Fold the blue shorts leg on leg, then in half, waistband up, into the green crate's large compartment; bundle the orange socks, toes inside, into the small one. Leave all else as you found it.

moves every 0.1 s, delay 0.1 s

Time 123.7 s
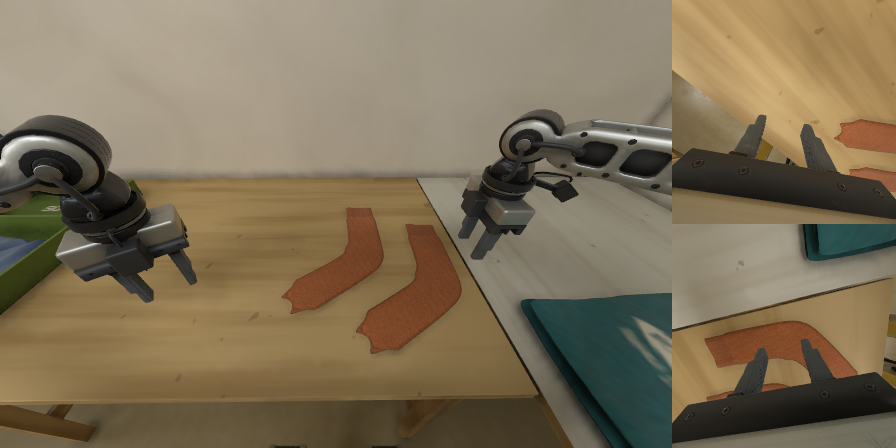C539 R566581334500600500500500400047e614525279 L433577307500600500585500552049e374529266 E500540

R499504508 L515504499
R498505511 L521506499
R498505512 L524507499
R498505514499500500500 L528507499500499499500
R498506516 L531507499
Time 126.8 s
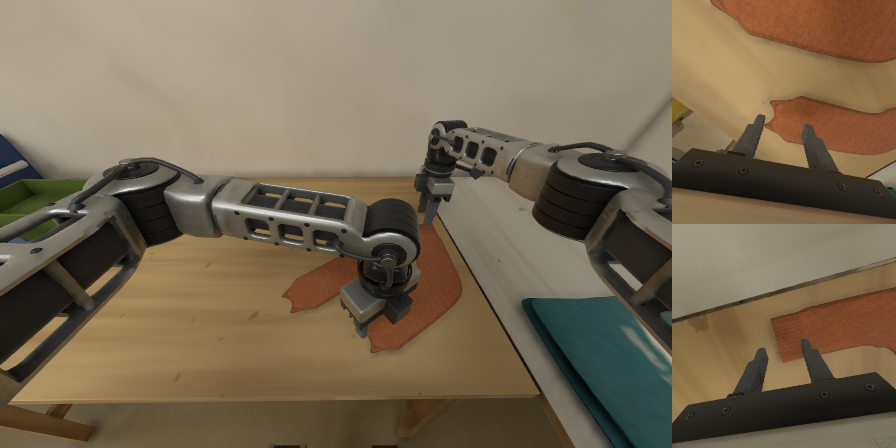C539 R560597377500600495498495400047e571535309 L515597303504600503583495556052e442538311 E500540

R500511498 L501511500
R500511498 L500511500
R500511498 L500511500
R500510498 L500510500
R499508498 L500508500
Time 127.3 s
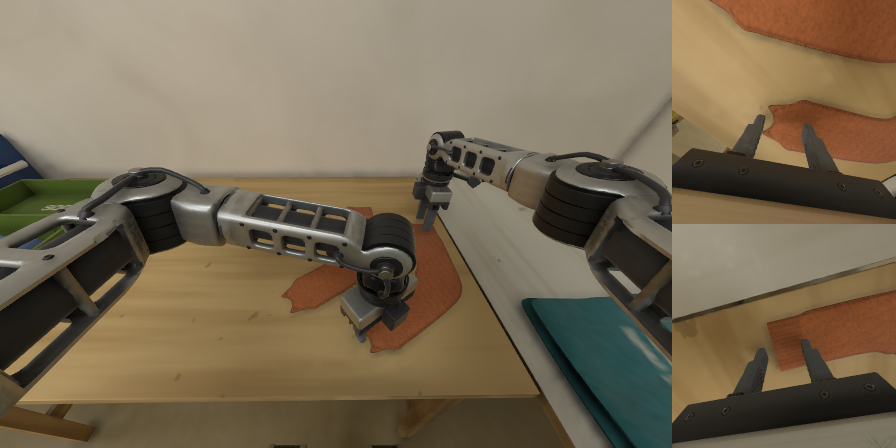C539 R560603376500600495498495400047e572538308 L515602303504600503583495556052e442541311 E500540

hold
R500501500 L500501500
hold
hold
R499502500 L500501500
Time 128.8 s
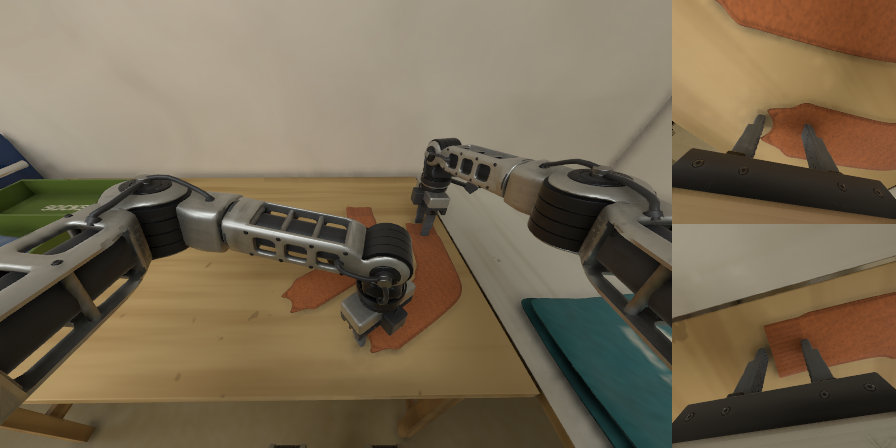C539 R560606375500600495498495400043e572539308 L515606303504600502583496556051e442543311 E500540

R500502496499500500494 L503501502501500499494
R501502496 L503501502
R501502497499500500497 L502502502500500500495
R501502497 L503502502500500500500
R501502497499500500496 L503501502500500499495
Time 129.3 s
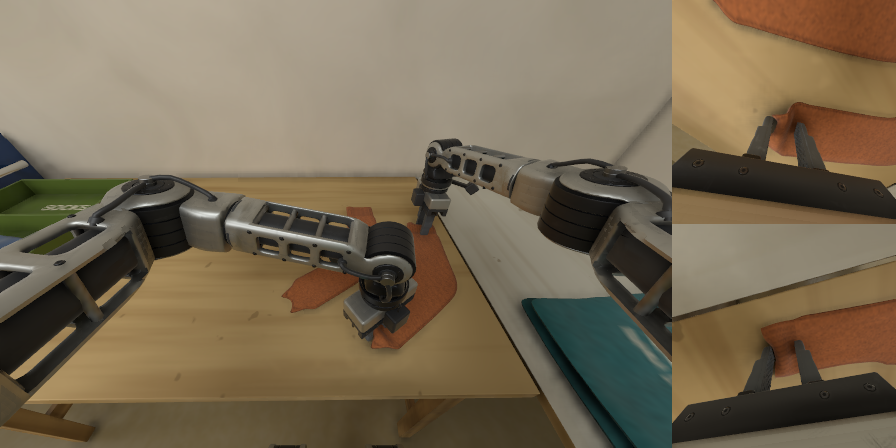C539 R559606374500600494498494400030e574539307 L517606304504600503583495556031e443543310 E500540

R501502497 L503501502501500499500
R500502497498500500495 L502501502501500499495
R500502497 L503501502
R500502497498500500496 L502501502500500499495
R500502496498500500500 L503501502501500498500
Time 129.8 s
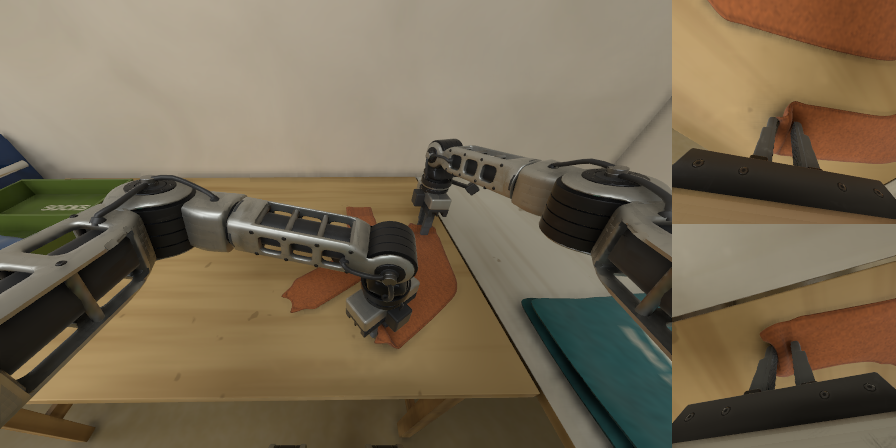C539 R559606373500600493498493400021e574539307 L518606305506600504583493556021e444543310 E500540

R500502497498500500496 L502501502501500498497
R500502497 L502501502
R500502497499500500493 L502501502500500500494
R501502496499500500493 L503501502500500500494
R501502496 L503501502
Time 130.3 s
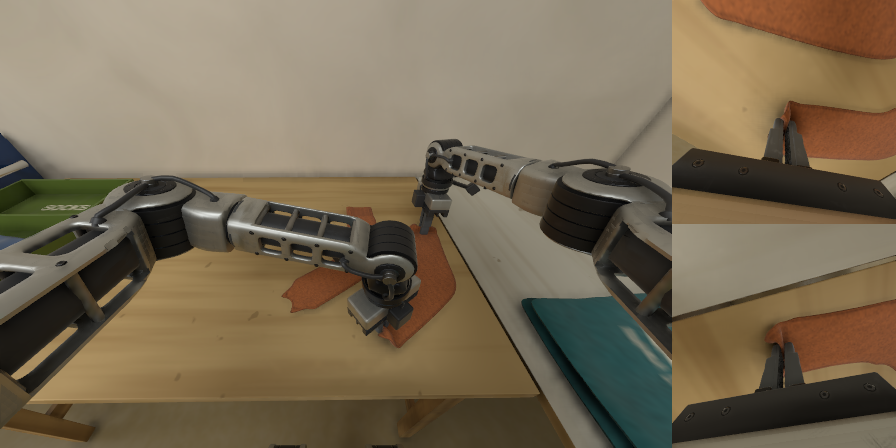C539 R559605371500600490498490400005e575539307 L519606305508600505582490556005e444543310 E500540

R501502497 L503501502500500500495
hold
L500501500
R500502499
hold
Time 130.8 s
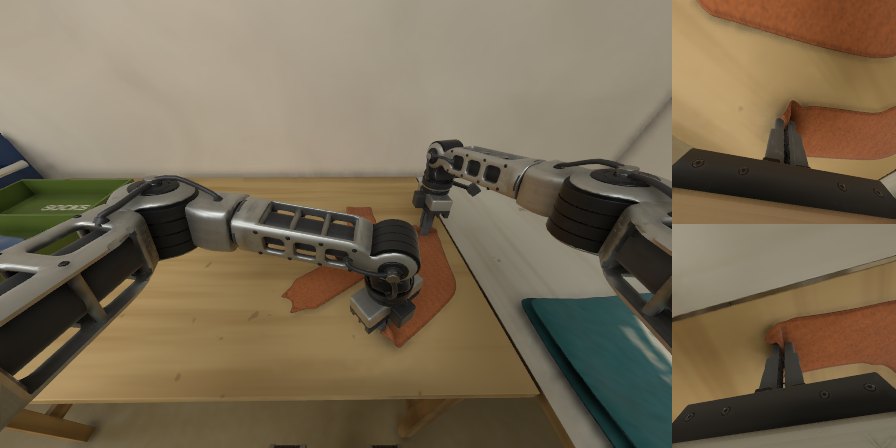C539 R559605370500599490498490401005e576539307 L520605306508600505582490556003e444543310 E500540

hold
hold
R500497500 L500496500
R500492500 L499491500
R499486500 L499486501
R498482500 L499483501
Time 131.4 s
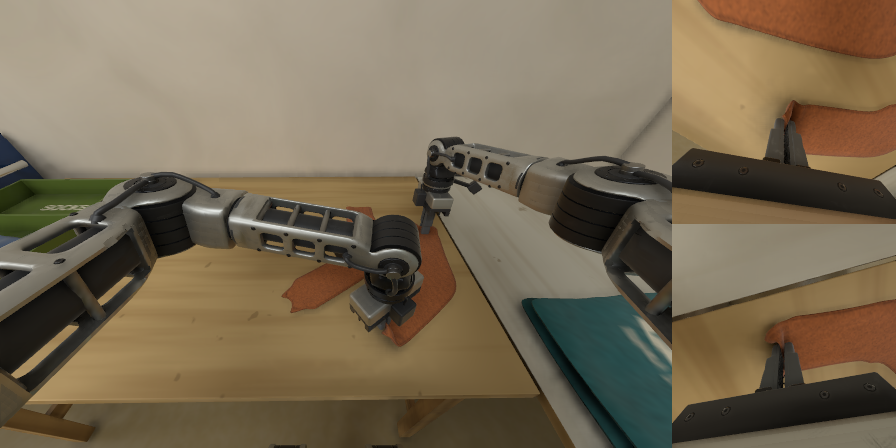C539 R559604370500599490498490401005e576538307 L520604306508600505582490556003e444542310 E500540

R498480500 L498480501
R498479500 L498479501
R498478500 L498478501
R498479501 L499479501
R498480501 L499480501
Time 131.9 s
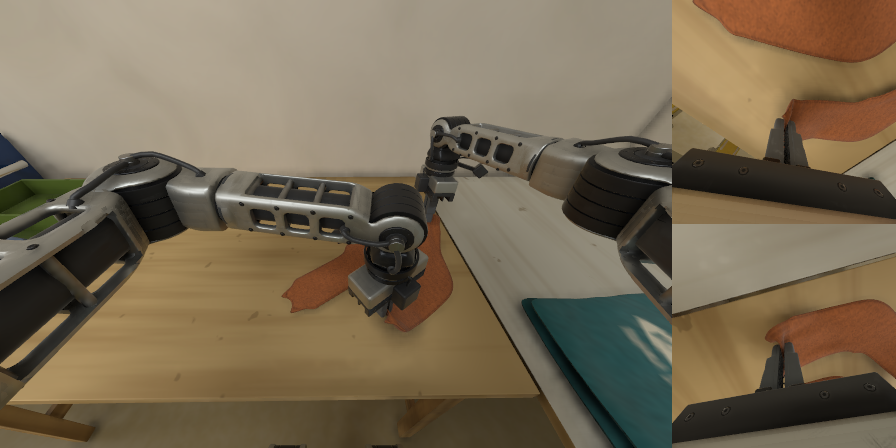C539 R558593370500599490498490401005e578532307 L519593306508600505582490556003e443537311 E500540

R498482500 L499482500
R499484500 L498485501
R499488500 L499488501
R499494500
L500498500
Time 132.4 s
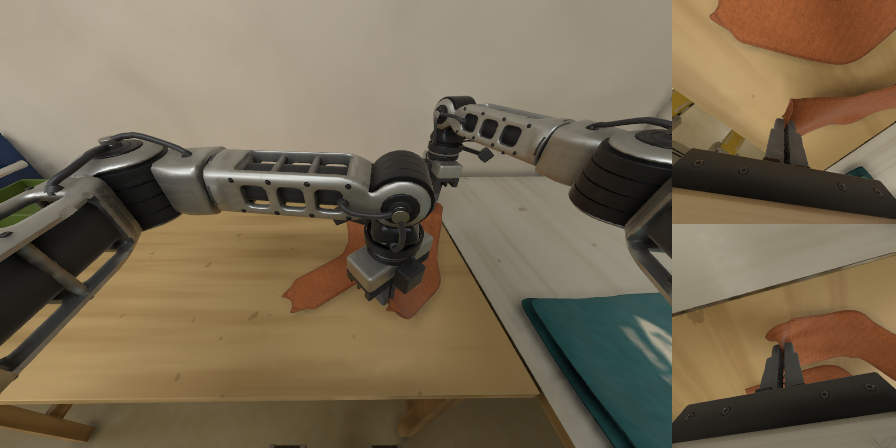C539 R557584370500599490498490401005e577528307 L518584307508600505582490556003e442532311 E500540

R500500500
hold
B501500500
B510500500
B524500500
B539500500
B546500500
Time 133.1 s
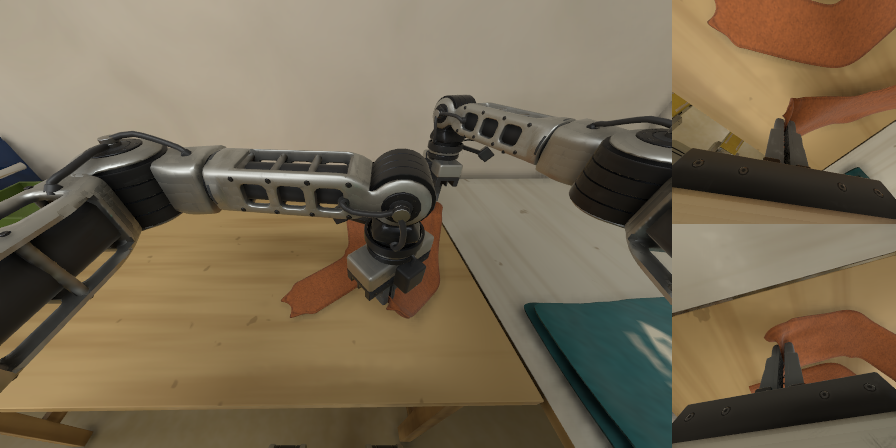C539 R557583371500600490498490401005e577528307 L518583307508600506582490556003e442532312 E500540

B544500500
B533500500
B517500500
hold
hold
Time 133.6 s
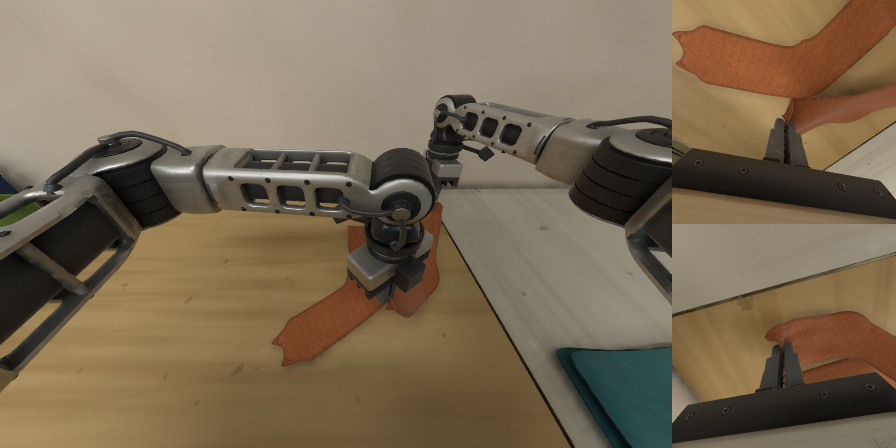C540 R557584370500599489498489401005e577528306 L518584307508600505582491556003e442532311 E500540

hold
hold
hold
hold
R494500498 L495500497
